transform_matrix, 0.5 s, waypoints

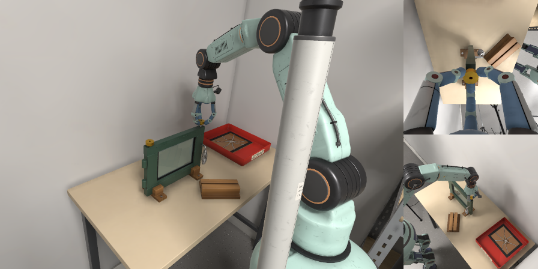R 534 19 1020, -1 0 -100, -98 19 1, 23, tips 0 -19 146, 18 11 146, -17 10 146. Base. Camera -270 519 1450, 75 -48 -46, -48 -87 11
matrix: -0.195 -0.981 -0.005 0.534 -0.981 0.195 0.004 0.019 -0.003 0.006 -1.000 1.020; gripper: 0.023; thumb: 0.000 -0.019 0.146; index: 0.018 0.011 0.146; middle: -0.017 0.010 0.146
base: 0.000 0.000 0.000

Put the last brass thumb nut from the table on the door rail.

matrix: -0.499 -0.867 -0.006 0.533 -0.867 0.499 0.006 0.019 -0.002 0.008 -1.000 1.011; gripper: 0.009; thumb: 0.000 -0.009 0.142; index: 0.004 0.004 0.140; middle: -0.003 0.002 0.139
